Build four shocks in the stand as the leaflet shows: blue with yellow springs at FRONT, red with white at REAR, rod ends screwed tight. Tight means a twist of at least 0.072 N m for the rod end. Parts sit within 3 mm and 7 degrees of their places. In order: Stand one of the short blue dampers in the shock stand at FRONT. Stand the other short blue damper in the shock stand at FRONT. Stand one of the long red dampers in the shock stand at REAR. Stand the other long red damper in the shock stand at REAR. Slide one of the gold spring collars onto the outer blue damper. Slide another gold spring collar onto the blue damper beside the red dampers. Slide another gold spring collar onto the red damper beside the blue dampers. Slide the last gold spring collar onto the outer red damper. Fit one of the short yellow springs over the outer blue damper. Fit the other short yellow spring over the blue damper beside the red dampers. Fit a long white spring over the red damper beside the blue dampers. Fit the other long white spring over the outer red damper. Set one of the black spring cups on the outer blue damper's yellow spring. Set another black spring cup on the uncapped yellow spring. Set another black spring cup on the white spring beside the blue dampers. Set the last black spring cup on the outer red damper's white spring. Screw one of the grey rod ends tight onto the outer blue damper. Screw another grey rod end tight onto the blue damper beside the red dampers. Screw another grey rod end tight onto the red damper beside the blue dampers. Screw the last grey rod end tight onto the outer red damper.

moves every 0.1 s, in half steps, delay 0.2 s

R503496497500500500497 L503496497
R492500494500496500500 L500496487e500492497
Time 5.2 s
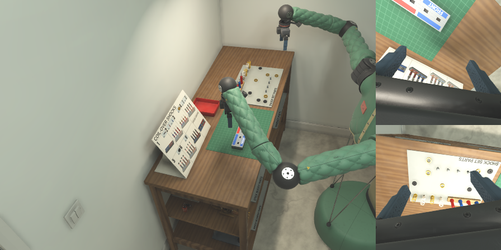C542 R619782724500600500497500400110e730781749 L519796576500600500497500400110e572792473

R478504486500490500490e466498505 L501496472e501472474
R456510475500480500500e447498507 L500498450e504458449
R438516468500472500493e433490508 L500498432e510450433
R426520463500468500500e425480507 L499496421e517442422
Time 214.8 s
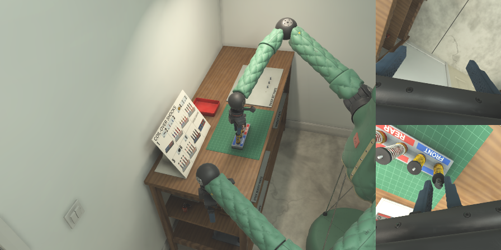C542 R530823579500600500545500411022e610722666 L488796443500600500497500400110e573769353

R501498498502392501500
R503498500502390501500
R503496500500394500500e487526502
R501498498500392500500
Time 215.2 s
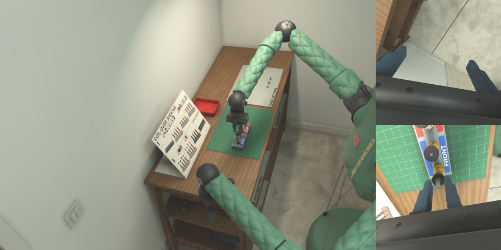C542 R530823579500600500597500474022e610727668 L488796443500600500497500400110e573769353

R501498498500390500500
R503496500500390500500e487520500
R503496500500394500500
R503498500500390500500
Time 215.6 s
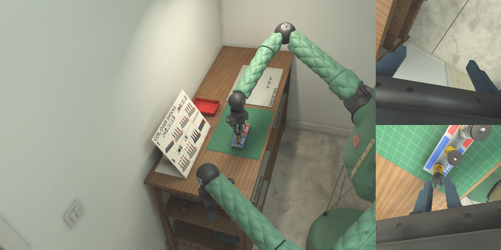C542 R530823579500600500584500554022e610730670 L488796443500600500497500400110e573769353

R501498498500392500500e489520501
R501498498500392500500
R501498498500392500500
R503496500499392502500e490518499
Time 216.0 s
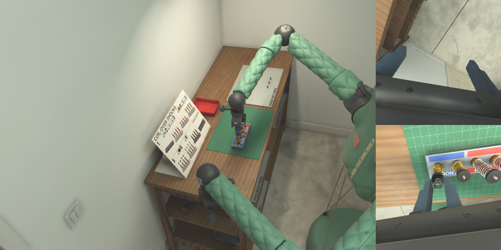C542 R530823579500600500516500599022e610734671 L489796443500600500497500400110e573769353

R503496500500402500500
R503498500500440500500
R501496498500478500500
R503496500500496500500
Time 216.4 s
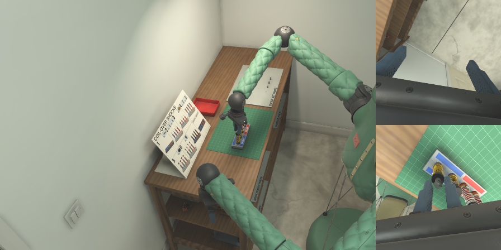C542 R530823579500600500444500583022e610737672 L489796443500600500497500400110e573769353

R501496498500500500478
hold
hold
hold
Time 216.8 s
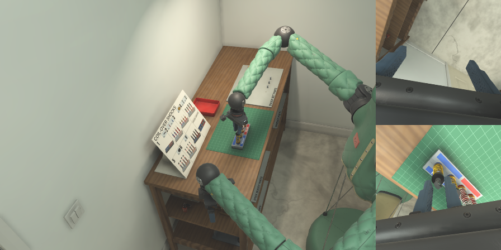C542 R530823579500600500441500580022e610737672 L488796443500600500497500400110e573769353

hold
hold
R503496500500546500500e488502492
R503496500500592500500
R503496500500608500500e488492490
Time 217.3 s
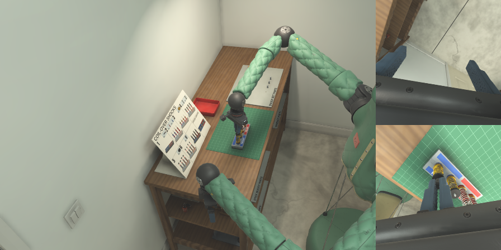C542 R529823579500600500441500581006e610737672 L488796443500600500497500400110e573769353

R503498500502608501500
R503498500502610501500e486490488
R501496498500608500500
R501498498500608500500e485488484
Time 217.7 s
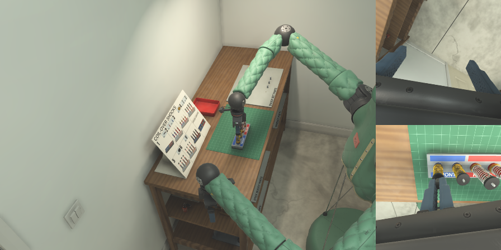C542 R530823579500600500523500597006e610734671 L488796443500600500497500400110e573769353

R503498500500610500500
R503496500500610500500e488490487
R501496498500608500500
R501498498500608500500e485486484
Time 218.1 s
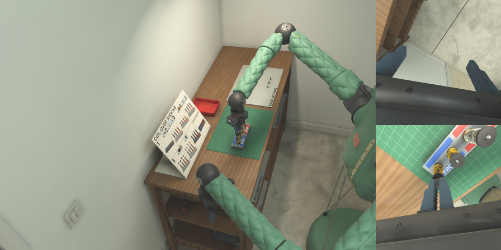C542 R530823579500600500588500548006e610731670 L488796443500600500497500400110e573769353

R503496500500608500500
R503496500500608500500e486486485
R501498498500610500500
R501498498500608500500e484484481
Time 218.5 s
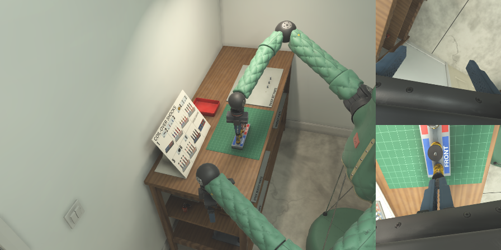C542 R530823579500600500595500467006e610727669 L488796443500600500497500400110e573769353

R503496500500610500500
R503496500500610500500e486484483
R503496500500610500500
R503498500500608500500
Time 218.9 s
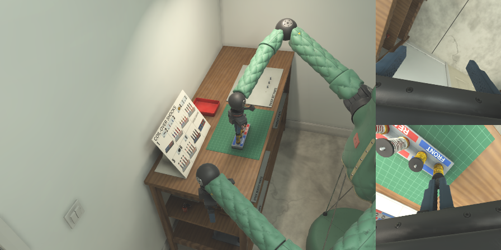C542 R530823579500600500539500408006e610723667 L488796443500600500497500400110e573769353

R501498498500606500500e484482479
R503496500500610500500
R503496500500608500500
R501498498500610500500e484476476
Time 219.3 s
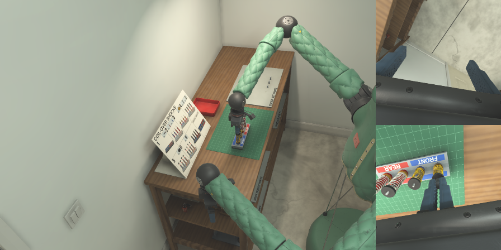C542 R530823579500600500468500405006e610718664 L489796443500600500497500400110e573769353

R503498500500610500500
R503496500500610500500
R503496500500608500500
R503498500500606500500e483474470
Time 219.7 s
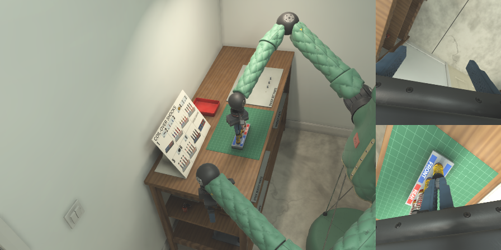C542 R530823579500600500404500471006e610711660 L488796443500600500497500400110e573769353

R503498500500600500500
R503496500500564500500
R501496498500520500500
R502498501
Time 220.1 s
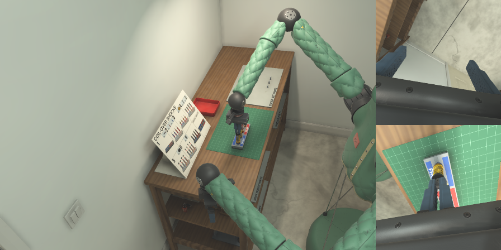C542 R530823579500600500411500545006e609703654 L488796443500600500497500400110e573769353

hold
hold
hold
R503496500500500500516
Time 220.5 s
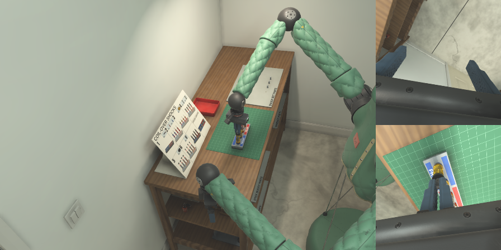C542 R530823579500600500412500548006e609702653 L488796443500600500497500400110e573769353

hold
hold
R503498500
hold
hold
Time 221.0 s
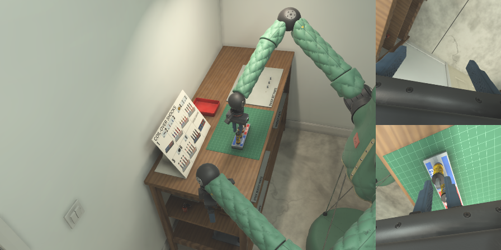C542 R530823579500600500412500548022e609702653 L488796443500600500497500400110e573769353

R503496500500474500500
R503496500500430500500
R502498501500402500500
R502498501500392500500e486548522
R501498498499390502500
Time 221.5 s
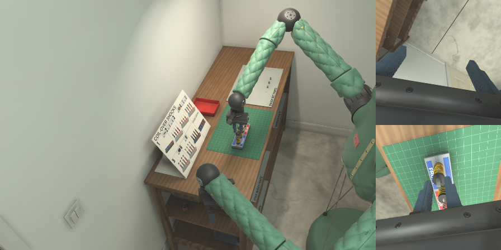C542 R530823579500600500403500525022e610704655 L488796443500600500497500400110e573769353

R503498500499390502500
R503498500500390500500
R501496498500392500500e484536510
R501496498500390500500
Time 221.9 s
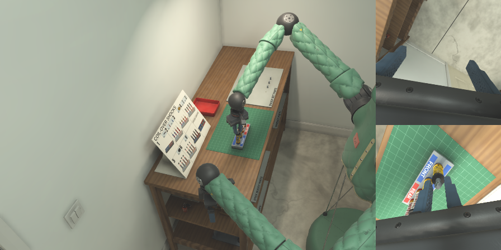C542 R530823579500600500416500445022e610713661 L488796443500600500497500400110e573769353

R502498501502392501500e485534508
R503498500500394500500
R503498500500392500500
R503496500500390500500e486528504
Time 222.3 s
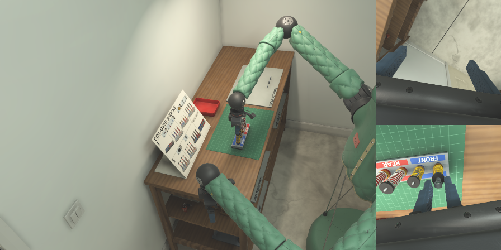C542 R529823579500600500485500401022e610719665 L488796443500600500497500400110e573769353

R503496500500394500500
R501498498500392500500e485528503
R501498498502392501500
R503498500502392501500
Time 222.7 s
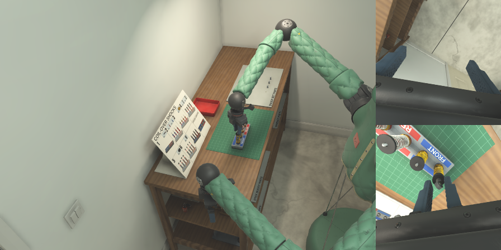C542 R530823579500600500563500422022e610724667 L488796443500600500497500400110e573769353

R503496500500390500500e487522500
R503496500500394500500
R501498498500394500500e486524501
R501498498500390500500
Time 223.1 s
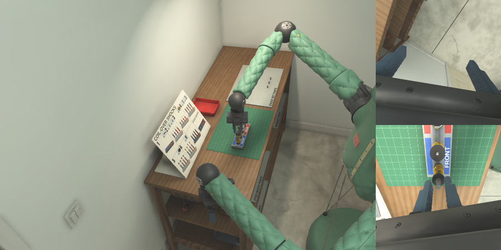C542 R530823579500600500600500495022e610729669 L488796443500600500497500400110e573769353

R503498500500388500500
R503496500500392500500e487520500
R501496498500392500500
R501498498499392502500
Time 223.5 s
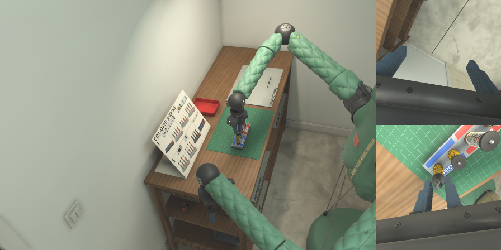C542 R530823579500600500571500571022e610732670 L488796443500600500497500400110e573769353

R501496498499392502500e489518498
R503496500500392500500e486496488
R503498500500396500500
R501496498502418501500
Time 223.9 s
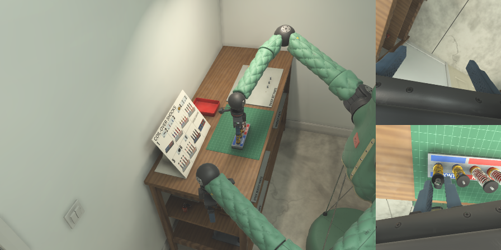C542 R529823579500600500495500600022e610736672 L488796443500600500497500400110e573769353

R503498500500460500500
hold
hold
R501496498502500501478
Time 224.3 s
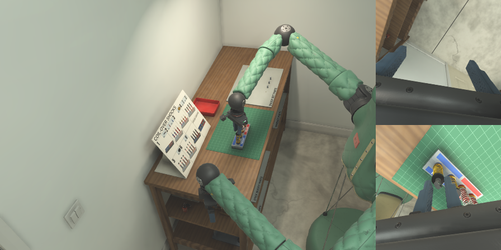C542 R530823579500600500441500581022e610734671 L488796443500600500497500400110e573769353

hold
hold
hold
hold
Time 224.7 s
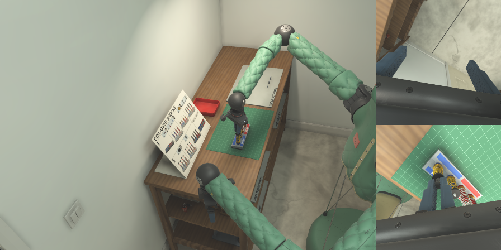C542 R529823579500600500441500580006e610734671 L488796443500600500497500400110e573769353

hold
R503498500500546500500
R503498500500592500500
R503498500500608500500
R503498500500608500500e488492490
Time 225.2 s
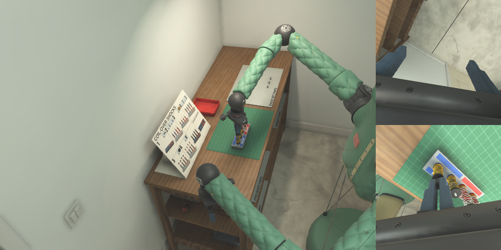C542 R530823579500600500452500588006e610733671 L488796443500600500497500400110e573769353

R501498498500606500500
R501498498500606500500
R503498500500606500500e488486487
R503498500500610500500
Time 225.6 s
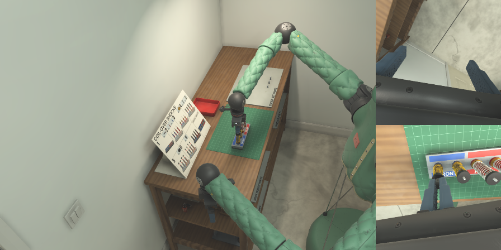C542 R530823579500600500533500594006e610729669 L488796443500600500497500400110e573769353

R503498500500606500500e487486484
R501498498502606501500
R501498498500606500500e486484483
R503498500500608500500
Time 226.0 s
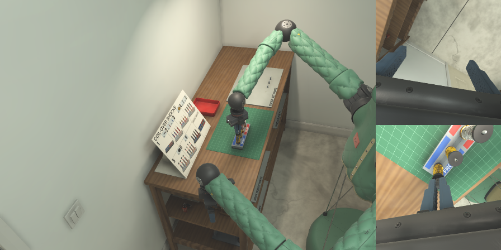C542 R530823579500600500592500540006e610725668 L488796443500600500497500400110e573769353

R503498500500608500500e486482483
R503498500500608500500
R502498501500608500500
R503498500500608500500e485480477
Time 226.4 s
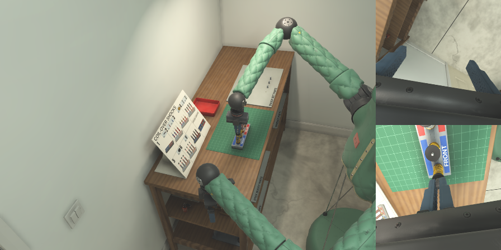C542 R530823579500600500592500460006e610720665 L488796443500600500497500400110e573769353

R503498500502610501500
R503498500501606498500
R501498498500606500500e482478474
R503498500500606500500
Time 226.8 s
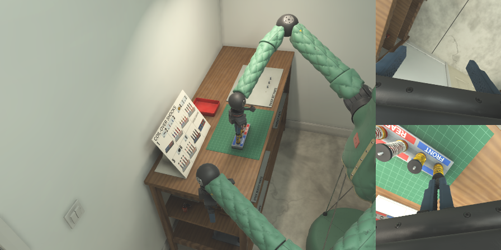C542 R530823579500600500532500405006e610714662 L488796443500600500497500400110e573769353

R502498501500608500500
R503498500500610500500
R503498500500610500500
R503498500500610500500
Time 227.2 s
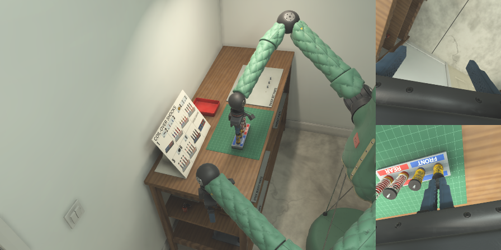C542 R530823579500600500453500412006e610707657 L488796443500600500497500400110e573769353

R503498500500610500500
R503498500500608500500
R503498500498608499500
R503498500498602499500
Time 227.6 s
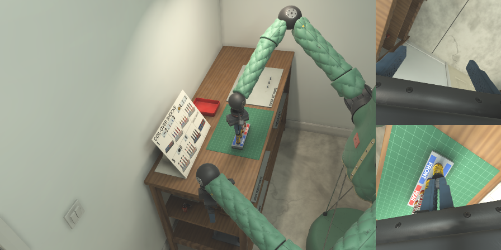C542 R530823579500600500403500475006e609697649 L488796443500600500497500400110e573769353

R503498500500564500500
R503498500500524500500
hold
hold
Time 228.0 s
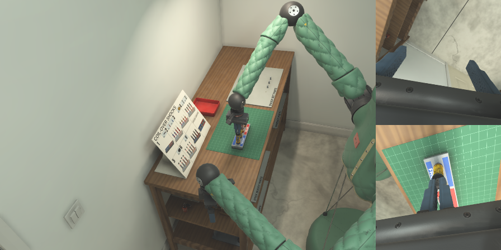C542 R530823578500600500409500541006e609688639 L488796443500600500497500400110e573769353

R502498501500500500524
hold
hold
hold
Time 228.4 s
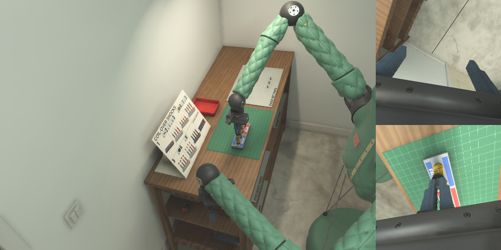C542 R530823579500600500409500542006e608688639 L488796443500600500497500400110e573769353

hold
hold
R503496500
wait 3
R503478503e498524524
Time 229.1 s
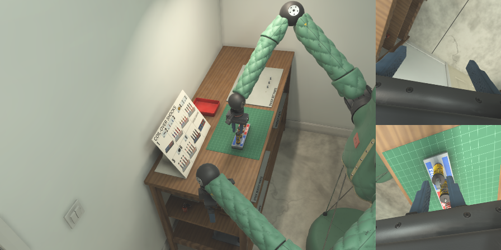C542 R530823578500600500410500543030e608688639 L488796443500600500497500400110e573769353

R506460508500496500500
R515454526499484502500
R523456541500472500500
R527470549500466500500
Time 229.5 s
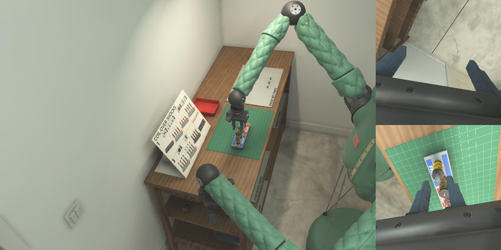C542 R530818580500600500408500540030e612689644 L488796443500600500497500400110e573769353

R528486550500462500500
R527496552500462500500
R527500552501464498500
R530502552501462498500
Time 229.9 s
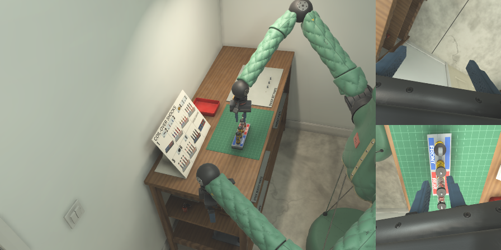C542 R536813590499600500401500514030e623693655 L489796443500600500497500400110e573769353

R528504550500464500500
R528504550500464500500
R530504552500462500500
R530506552500462500500
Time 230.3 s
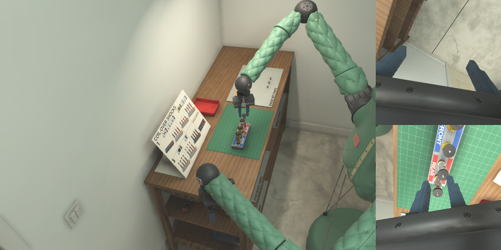C542 R541814602500600500401500486030e633701667 L488796443500600500497500400110e573769353

R528506550503464500500
R528504550503464500500
R528504550500464500500
R528504550500464500500
